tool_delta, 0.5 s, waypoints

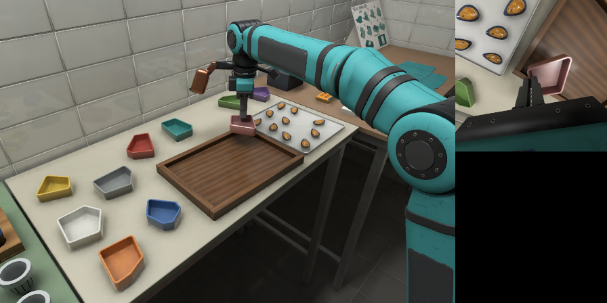R 49 446 854, 0 100 0, 0 0 -100, 4. Camera 539, 0 57 82, 100 0 0

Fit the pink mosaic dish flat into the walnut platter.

R532551512500500430496
